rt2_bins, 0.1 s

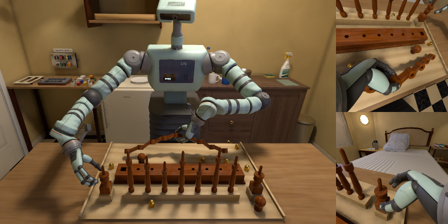R 641 -297 114, 0 71 -71, 100 0 0, 50, tips 13 8 104, 20 71 105, 5 71 105. L 361 -7 105, -50 -71 -50, -70 0 71, 13, tips 13 -27 103, 19 -54 105, 5 -50 104. Base. Camera 1186 -63 611, -91 1 -42, 1 100 1

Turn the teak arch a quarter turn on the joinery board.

0 128 128 128 128 128 128 95 128 128 128 128 128 128 128 128 128 131 129 130 127 142 128 255 128 128 128 128 128 128 128 128 128 128 128 128
